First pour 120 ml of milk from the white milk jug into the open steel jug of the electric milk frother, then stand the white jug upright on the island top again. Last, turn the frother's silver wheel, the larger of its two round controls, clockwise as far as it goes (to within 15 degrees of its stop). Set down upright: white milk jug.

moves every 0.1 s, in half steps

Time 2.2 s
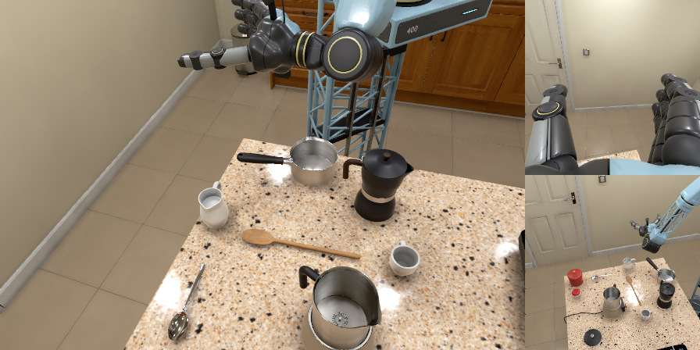C546 R473579425416506554553492584152t500408676i530590678m500590678r470590678e565479444

hold
R500502500501500498500t500503500i500497500m500497500r500497500
R500506500502498497500t500507500i500493500m500493500r500493500
R500512500505496491500t500510500i500490500m500490500r500490500
R500518500509494489500t500511500i500489500m500489500r500489500
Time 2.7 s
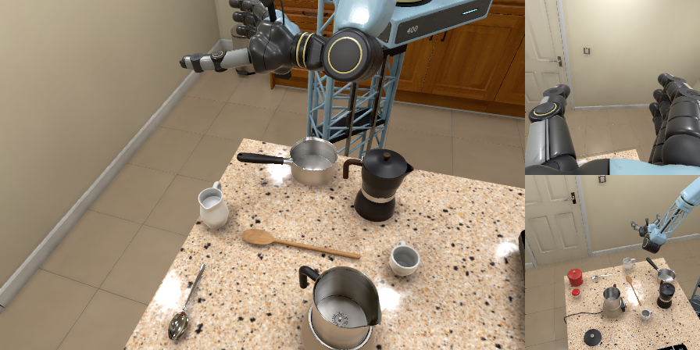C546 R473580425415508553552490585146t500414677i530583679m500583679r470583679e564479444

R499526502512492484500t500509499i500490499m500490499r500490499
R499534502514490476500t500508499i500489499m500489499r500489499
R496540502517488471500t500506500i500496500m500496500r500496500
R496544502516486468500t500506500i500496500m500496500r500496500
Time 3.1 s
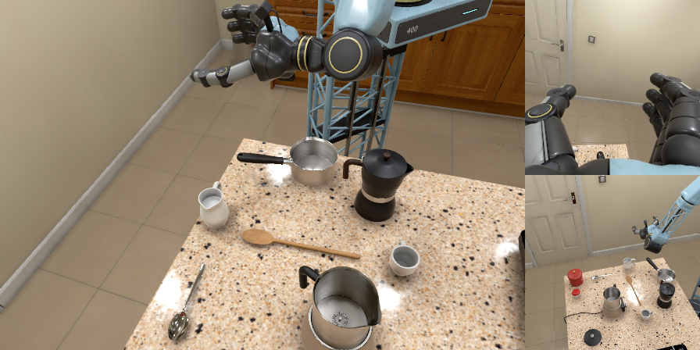C546 R473586425414514549545476586125t500423676i530571678m500571678r470571678e563479445

R499548502517484466500t500499500
R499548502516484465500t500505502i500493501m500493501r500493501
R497548505514484464500t500499499i500498500m500498500r500498500
R497550505512484463500t500503499
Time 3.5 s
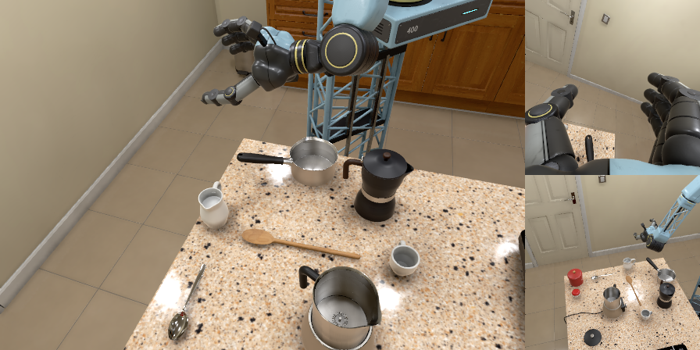C546 R472596425414528543529457586118t500426677i530568678m500568678r470568678e560477448

R497552505510484462500t500504500i500499500m500499500r500499500
R497552505509482461500t500512501i500494500m500494500r500494500
R496552507508480463500t500501500i500501500m500501500r500501500
R496552507505480464500
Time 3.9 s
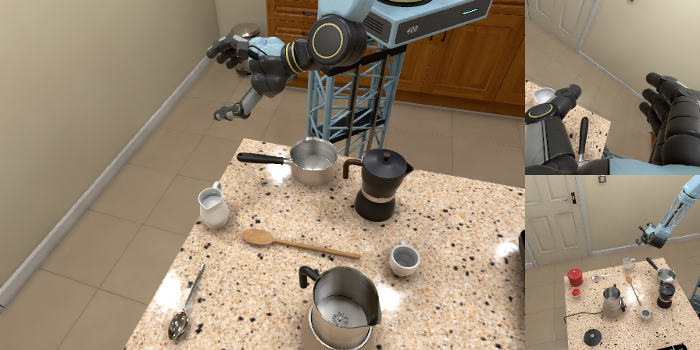C546 R471608426420549535503445584107t500433677i530564678m500564678r470564678e557475453

R497554505502478464500t500496499
R494554506500478463500e467490537
R496556507499474465500e465492537
R496556507496474467500
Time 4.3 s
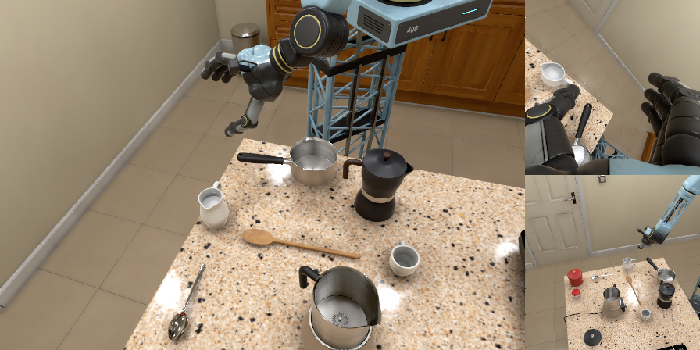C546 R471620427430567524477446581115t500430676i530568678m500568678r470568678e550474459

R496556507495472469500
R494554506494470471500
R494556506493468473500
R494556506493468473500
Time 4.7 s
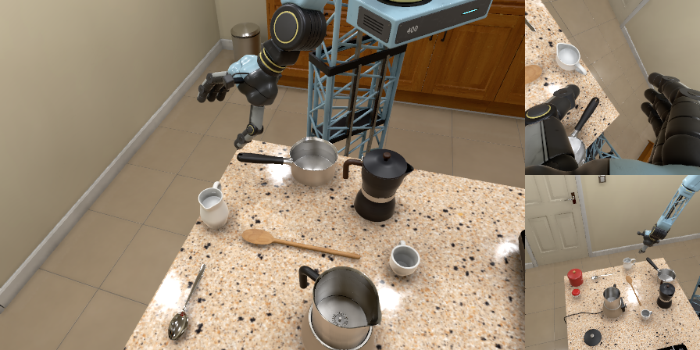C546 R470631428439579511454454576115t500430676i530568678m500568678r470568678e544474464

R494556503492466474500
R493554500490466478500
R494552503489466480500
R495546501489468482500
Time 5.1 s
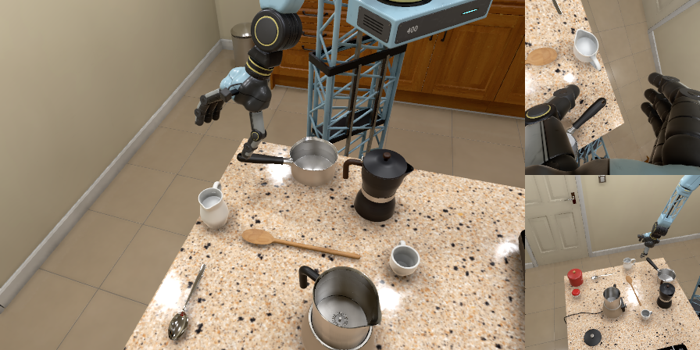C546 R469643428454588492429469563115t500430676i530568678m500568678r470568678e534477468

R495544501490468485500
R492544498491466488500e415532559
R491546495491466488500e413538563
R491544492491466488500e412542569
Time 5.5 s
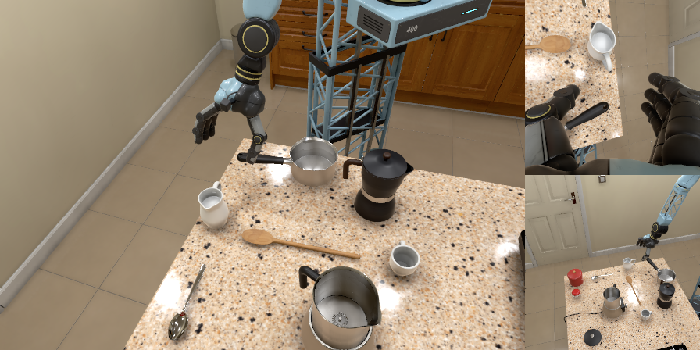C546 R468653427466591478414479545115t500430676i530568678m500568678r470568678e519483477

R491540492491468488500e413546574
R490532494492472491500e429542567
R492526493494478494500e443538555
R495518493495486497500e461528540
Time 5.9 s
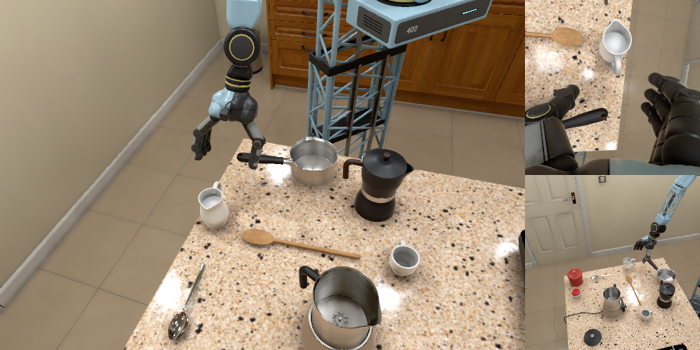C546 R467660425477592469405486528115t500430676i530568678m500568678r470568678e506491488

R498512496497492498500
R498506499497496498500
R500502500498498499500
R500500500
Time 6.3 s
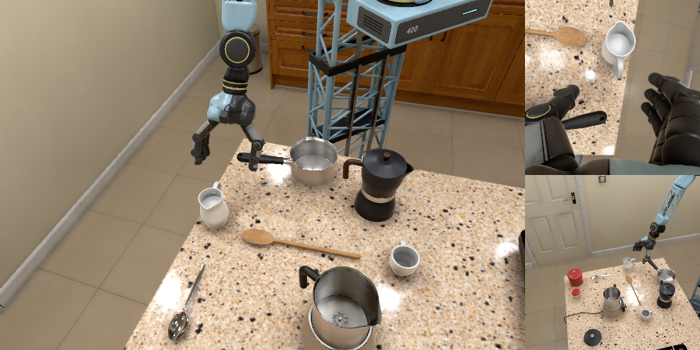C546 R466662425480592466404488524115t500430676i530568678m500568678r470568678e502494492

hold
hold
R497504494t500506500i500497500m500497500r500497500
R493512484500498500500i500496500m500496500r500496500
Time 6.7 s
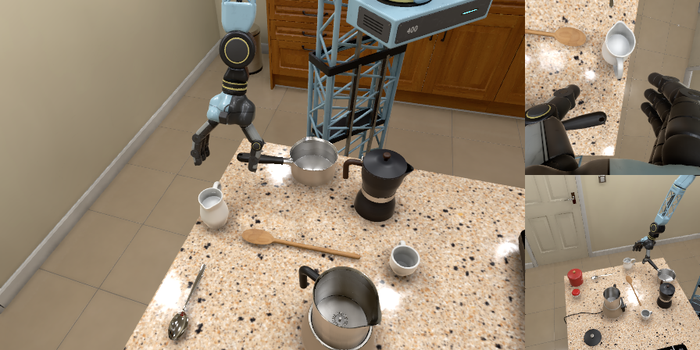C546 R466662424480592466404488524112t500432676i530567678m500567678r470567678e502494491

R485522470500494500500t500506500i500496500m500496500r500496500
R480530458500492500500i500496500m500496500r500496500
R474540448500490500500t500501500i500497500m500497500r500497500
R474548441500490500500t500498500i500501500m500501500r500501500
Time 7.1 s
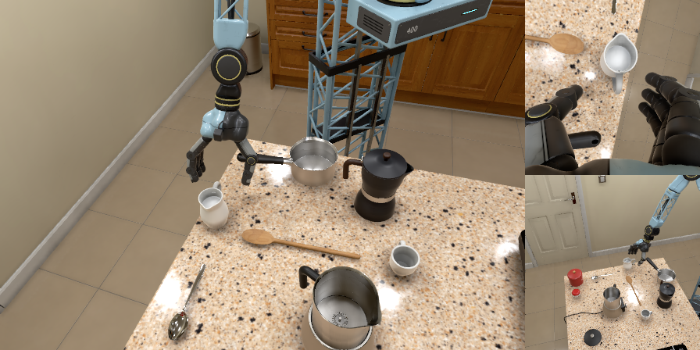C546 R462669415482592465402488518104t500435676i530563678m500563678r470563678e499500485

R474552441t500503500i500497500m500497500r500497500
R480550447499496502500t500499500i500499500m500499500r500499500
R484544456t500502500i500499500m500499500r500499500
R488536465t500508500i500496500m500496500r500496500
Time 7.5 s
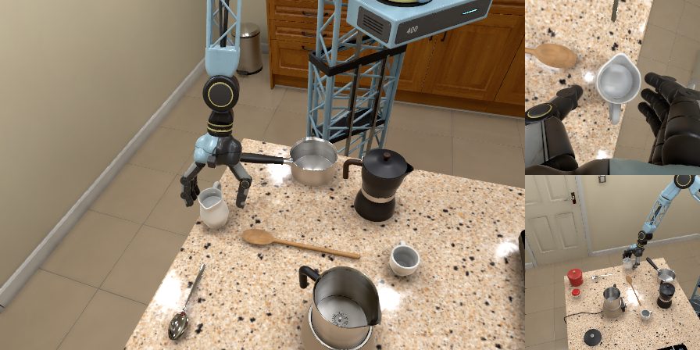C546 R457679405483592465402488515103t500436676i530562678m500562678r470562678e495511475

R493528473t500501500i500499500m500499500r500499500
R496522479t500505500i500497500m500497500r500497500
R496514486t500497500i500501500m500501500r500501500
R499508495
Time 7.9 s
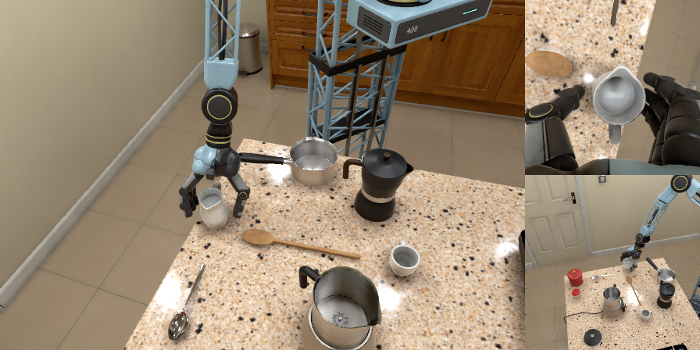C546 R456683401483592465402488516098t500439676i530560678m500560678r470560678e494516471

Rm500502500r500502500
R500500500i500501500
Rm500501500
hold
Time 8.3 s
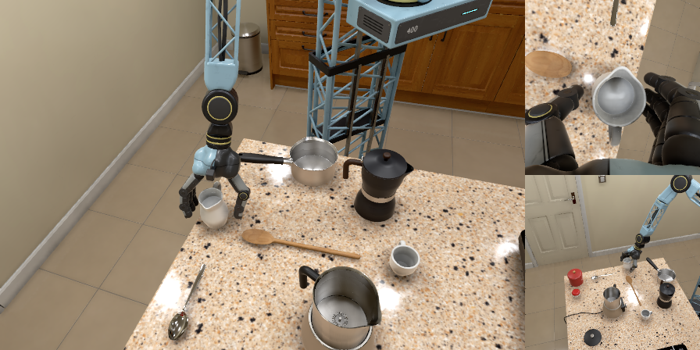C546 R456683401483592465402488516101t500437676i530561678m500561678r470561678e493517471

hold
Rt500504500i500497500m500497500r500497500
Rt500508500i500493500m500493500r500493500
Rt500511500i500490500m500490500r500490500
Rt500510500i500489500m500489500r500489500
Ri500488500m500488500r500488500
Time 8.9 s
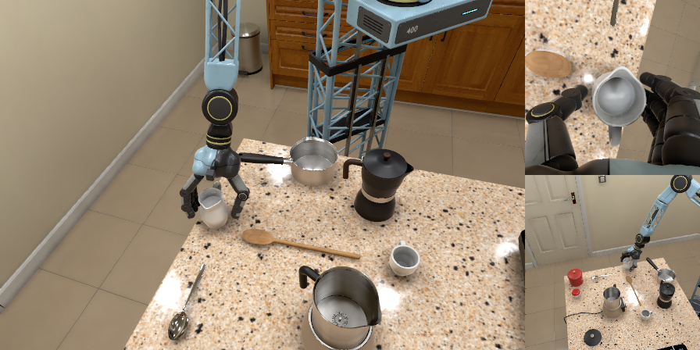C546 R456683401483592465402488516084t500446676i530552678m500553678r470553678e493517471

Rt500505500i500488500m500488500r500488500
Rt500505500i500488500m500488500r500488500
Rt500508500i500489500m500501500r500489500
Rt500505500i500495500m500502500r500495500
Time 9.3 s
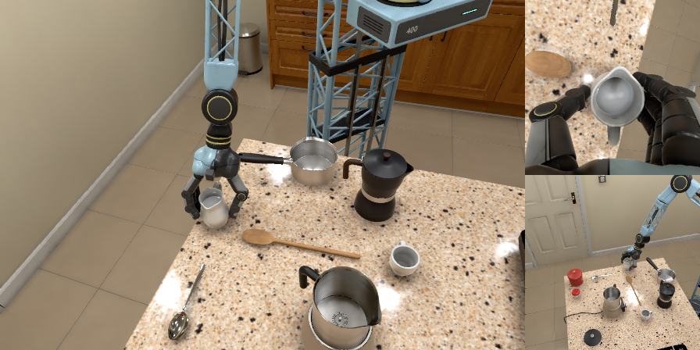C546 R456683401483592465402488516071t500450676i530539678m500544679r470539678e493517471

Rt500500499i500499500m500499500r500499500
Rt500506499i500498499m500492499r500498499
Rt500513498i500494499m500488499r500494499
Rt500520497i500491498m500486498r500491498
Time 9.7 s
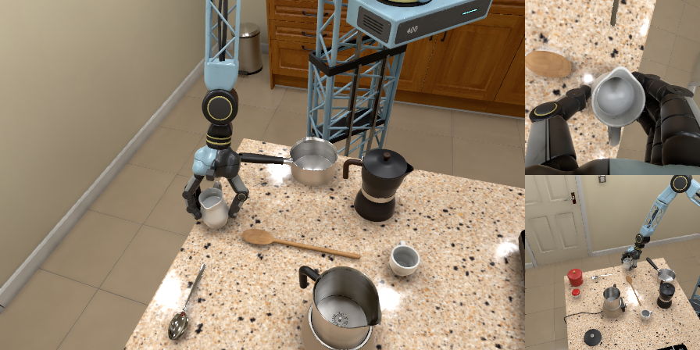C546 R456683401483592465402488516070t500451676i530536678m500545678r470537678e493517471

hold
Rt500521496i500492498m500484497r500491498
hold
Ri500492498
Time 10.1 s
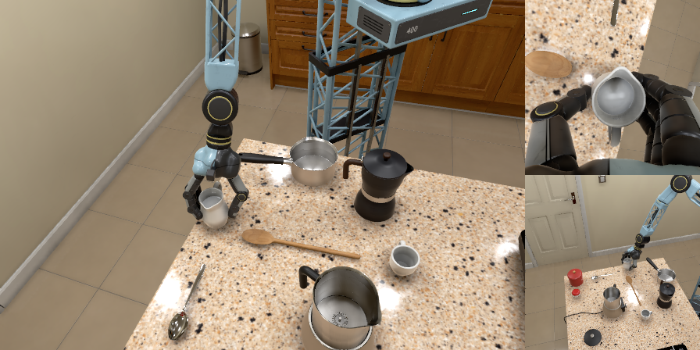C546 R456683401483592465402488516068t500453676i530533677m500545678r470534677e493517471

Rm500484498
hold
hold
hold
hold
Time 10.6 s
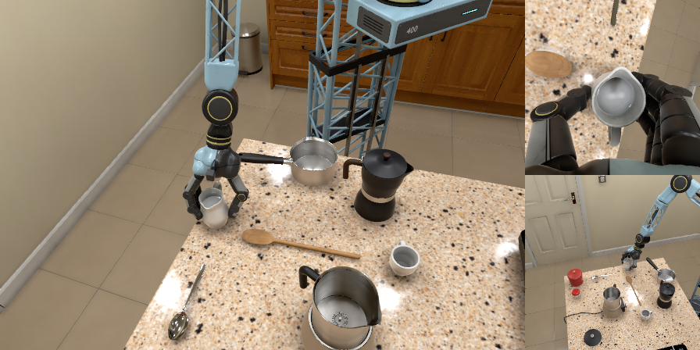C546 R456683401483592465402488516068t500453676i530533677m500545678r470534677e493517471

R503492499
R505486496500498500500
R510474490500496500500
R517464487500492500500
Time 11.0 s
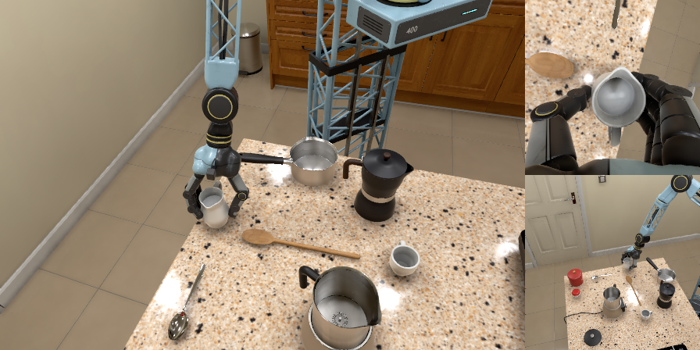C546 R457681400483592464402488515068t500453676i530533677m500545678r470534677e495515470

R525450480500490500500
R534442473500488500500
R542434464500484500500
R548430456501480498500
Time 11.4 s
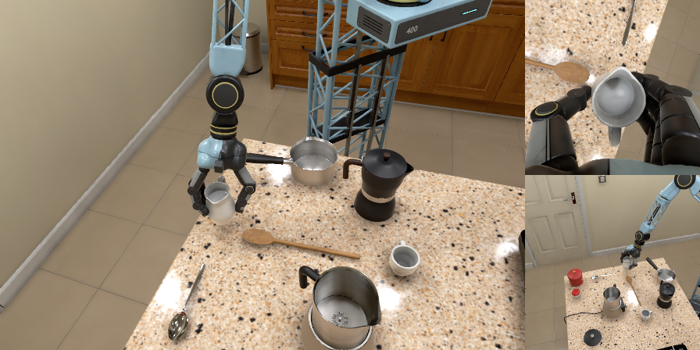C546 R463671394486592463401488506068t500453676i530533677m500545678r470534677e502506468

R554428450503478499500
R559430446504476500500
R564434442506476501500
R565436440509478501500
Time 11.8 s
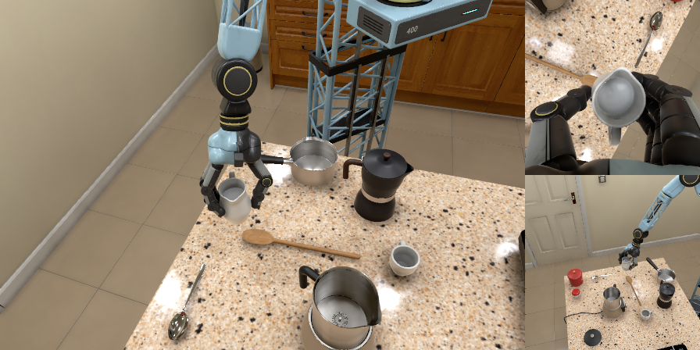C546 R475657384492593463401488490068t500453676i530533677m500545678r470534677e515496461

R567440437512478503500e586464443
R568444435514476504500e584472447
R568448435518476506500e578480448
R569450433520476505500e578488448
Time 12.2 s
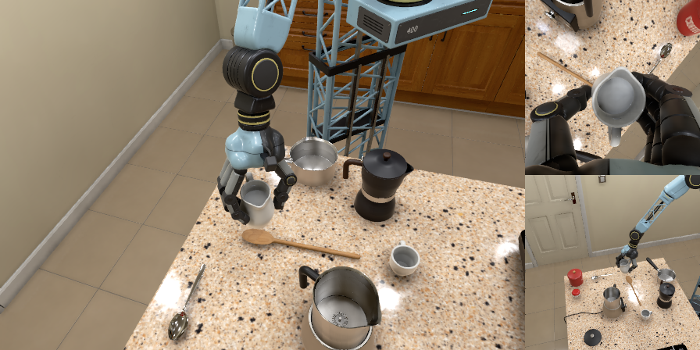C546 R488646371496596471405488473068t500453676i530533677m500545678r470534677e532490451

R570452427523478509500e572494447
R570456427525478510500e575504442
R565462427526480511500e579512435
R562468429526482511500e578522432
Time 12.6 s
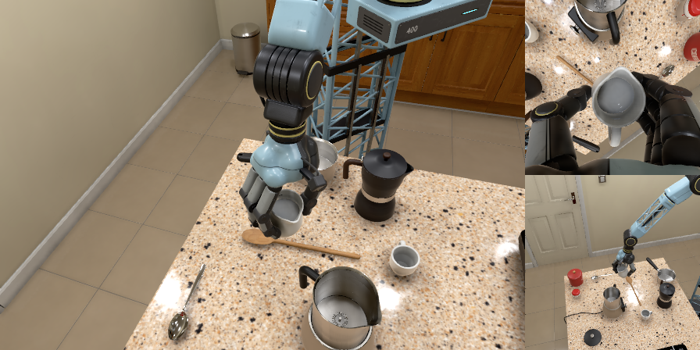C546 R502638357494599486411488457068t500453676i530533677m500545678r470534677e546490440

R556474435524486511500e571526437
R548482445521490512500e560528444
R537486457519494511500e549530452
R527490465516496509500
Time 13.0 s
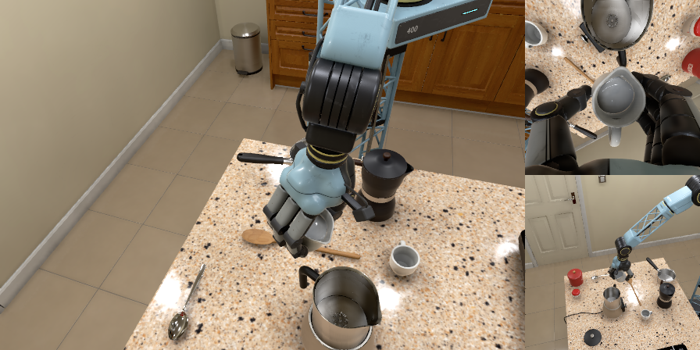C546 R512634346487599501415489448068t500453676i530533677m500545678r470534677e559495429

R517494478510498506500
R510498487507498504500
R503498495
hold
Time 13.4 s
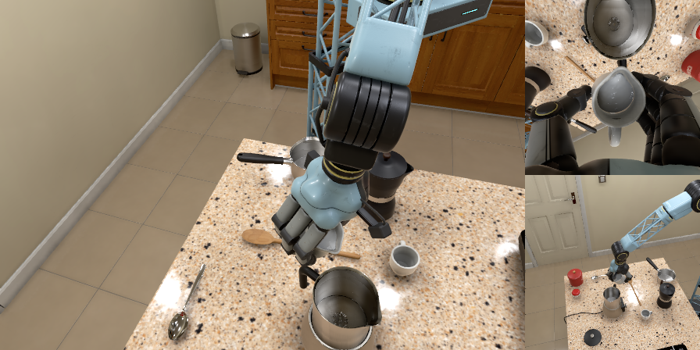C546 R514634342484599507416490446068t500453676i530533677m500545678r470534677e562499425

hold
hold
hold
hold
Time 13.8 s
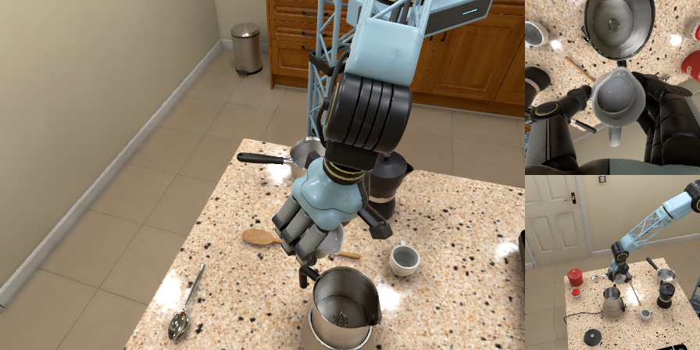C546 R514634342484599506416490446068t500453676i530533677m500545678r470534677e562499424

hold
hold
hold
hold
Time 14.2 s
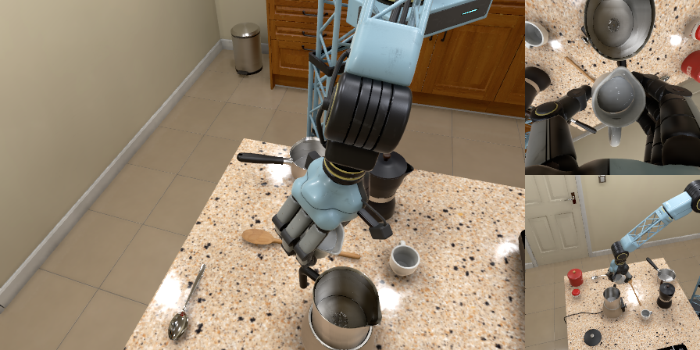C546 R514634342484599506416490446068t500453676i530533677m500545678r470534677e562499425

hold
hold
hold
hold
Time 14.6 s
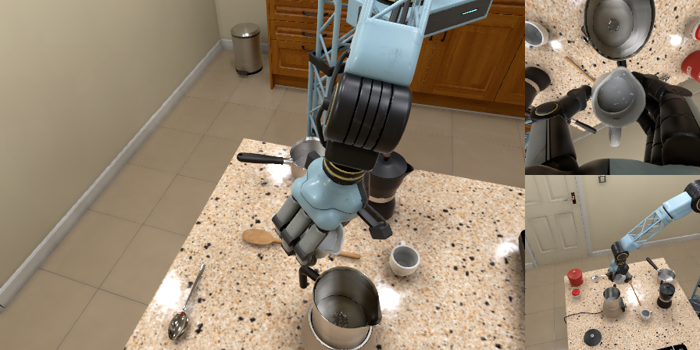C546 R514634342484599506416490446068t500453676i530533677m500545678r470534677e562499425

R501496498503500502500
R500498496509500505500
R503500490514500508500
R504504489519500511500
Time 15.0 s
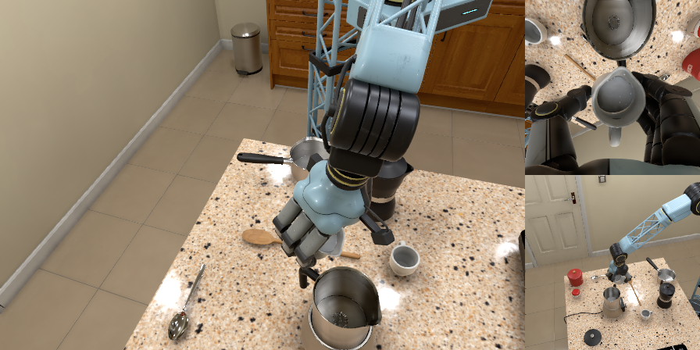C546 R514634341481598511416490446068t500453676i530533677m500545678r470534677e564502422

R503504488521500512500
R503506490521500512500
R503502495517500510500
R504500498514500508500
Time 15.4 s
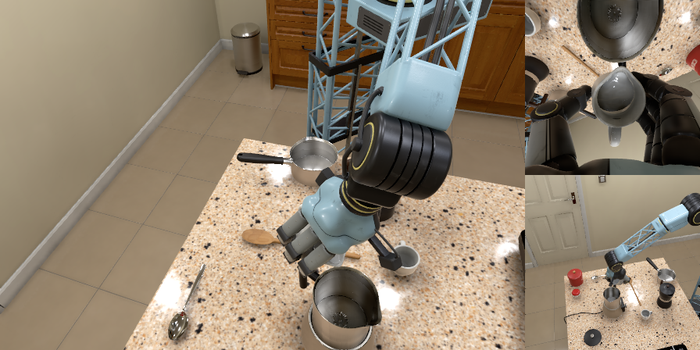C546 R514635340475594523417492445068t500453676i530533677m500545678r470534677e569510414

R503498499510500506500
R500500500509500505500
R499500502507500504500
R500500500507500504500
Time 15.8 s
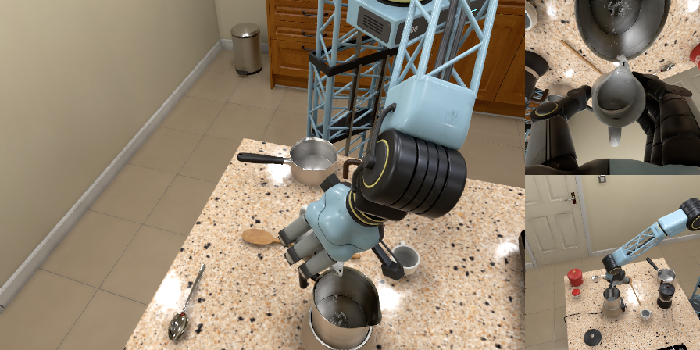C546 R514636340471591530417492444068t500453676i530533677m500545678r470534677e571514412

R501498498507500504500
R503498499509500505500
R503498499509500505500
R502498501507500504500
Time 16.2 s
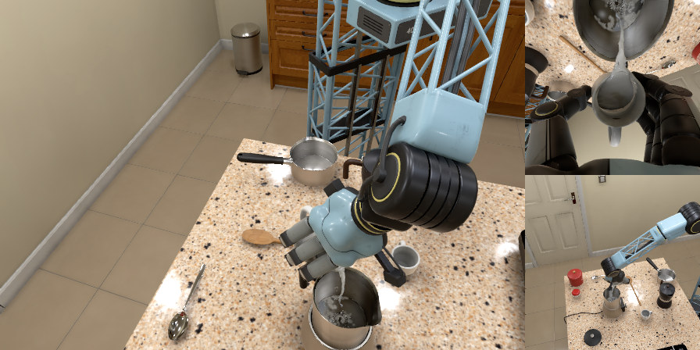C546 R515636340469588535417493444068t500453676i530533677m500545678r470534677e572518409

R500498500507500504500
R500498500507500504500
R501500498509500505500
R503500499509500505500
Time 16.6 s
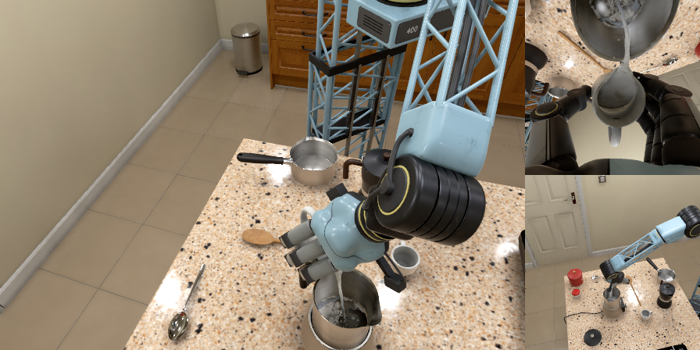C546 R515636340466585540417494444068t500453676i530533677m500545678r470534677e573522407

R503498499507500504500
R503498499507500504500
R501498498509500505500
R501500498509500505500
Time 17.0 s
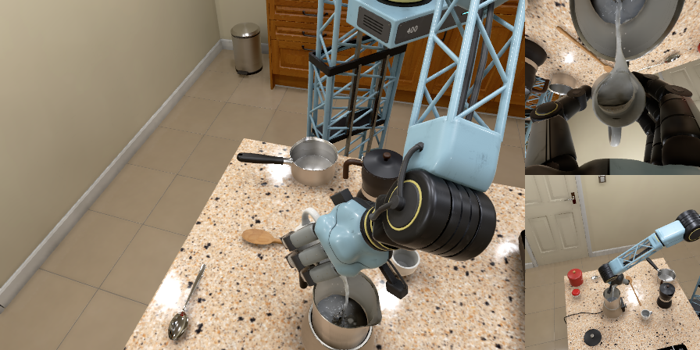C546 R515636339464582544418494444068t500453676i530533677m500545678r470534677e575526405

R501500498507498504500
R500498500507500504500
R500496500509500505500
R501498498509500505500
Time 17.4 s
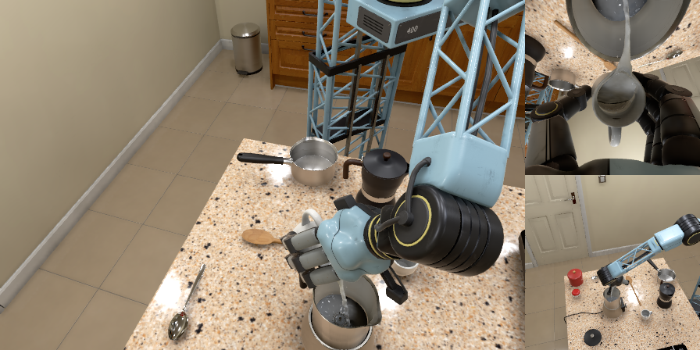C546 R515636339461579548418495443068t500453676i530533677m500545678r470534677e576530403

R504498498507500504500
R503498499507500504500
R501496498507500504500
R501496498509500505500
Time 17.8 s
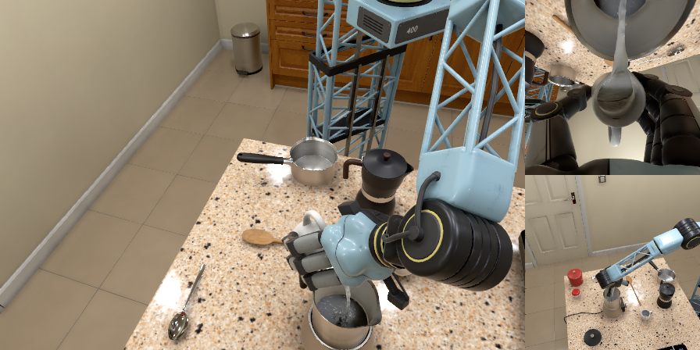C546 R515636339459575552418495443068t500453676i530533677m500545678r470534677e577534401

R501496498509500505500
R503494499509500505500
R501494498507500504500
R501494498507500504500
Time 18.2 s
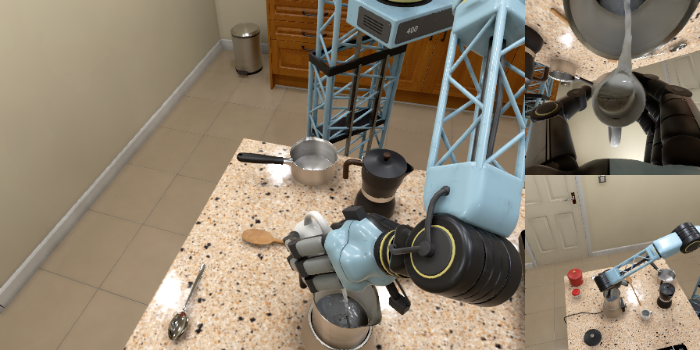C546 R515635338457571556418496443068t500453676i530533677m500545678r470534677e578539400

R501494498509500505500
R503494499509500505500
R503496499509500505500
R503496499507500504500
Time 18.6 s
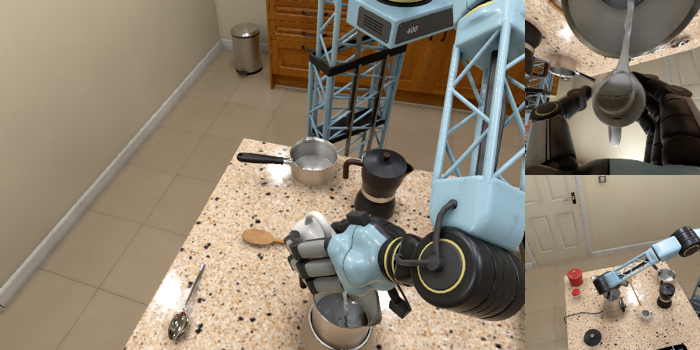C546 R515634338455566560418497442068t500453676i530533677m500545678r470534677e578544398

R502494497507500504500
R501494498507500504500
hold
R500496500503500502500
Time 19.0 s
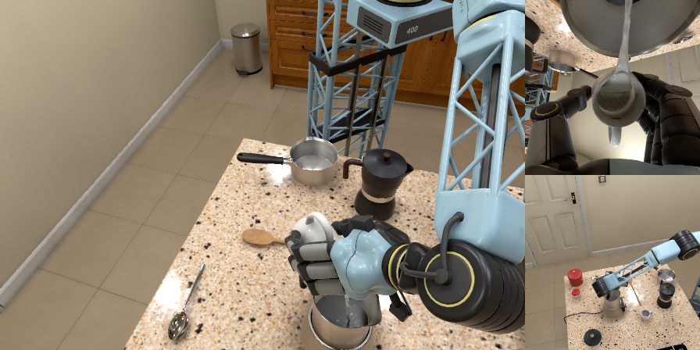C546 R515634338454562563418497442068t500453676i530533677m500545678r470534677e579548397

hold
hold
hold
hold
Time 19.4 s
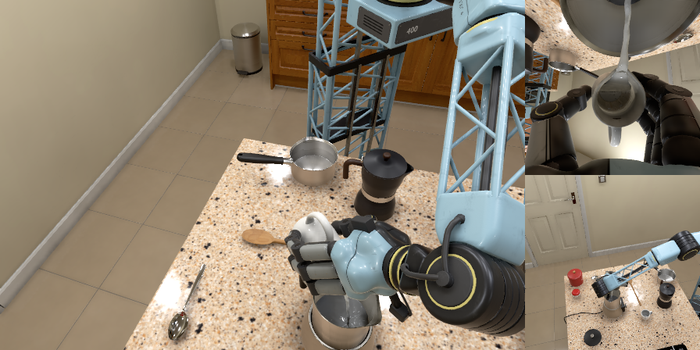C546 R515633338453562563418497442068t500453676i530533677m500545678r470534677e579548397

hold
hold
R500500500497500498500
R501500503491500495500
